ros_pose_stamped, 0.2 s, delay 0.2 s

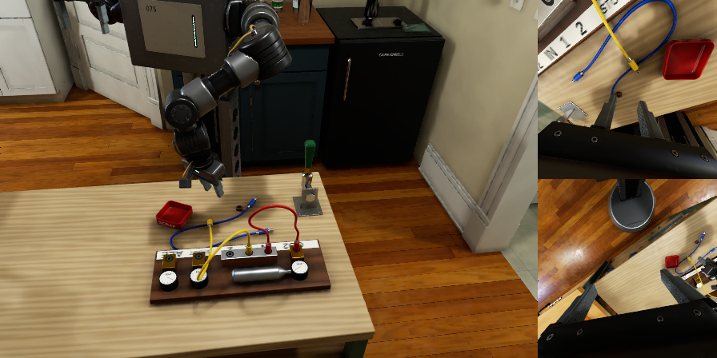R 362 -137 494, 0 0 -100, 0 100 0, 110. L 510 268 130, -26 10 -96, -35 -94 0, 36. Camera 1327 647 879, -75 -20 -62, -27 96 1
right_pose: {position: {x: 0.3616, y: -0.1375, z: 0.4940}, orientation: {x: 0.000, y: -1.000, z: -0.001, w: 0.000}}
right_gripper: {position: 0.1100}
left_pose: {position: {x: 0.5102, y: 0.2682, z: 0.1301}, orientation: {x: -0.975, y: 0.174, z: 0.135, w: 0.025}}
left_gripper: {position: 0.0365}

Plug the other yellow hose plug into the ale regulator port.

right_pose: {position: {x: 0.3616, y: -0.1371, z: 0.4939}, orientation: {x: 0.000, y: -1.000, z: 0.000, w: 0.000}}
left_pose: {position: {x: 0.5307, y: 0.2626, z: 0.0975}, orientation: {x: -0.991, y: -0.088, z: 0.098, w: -0.007}}
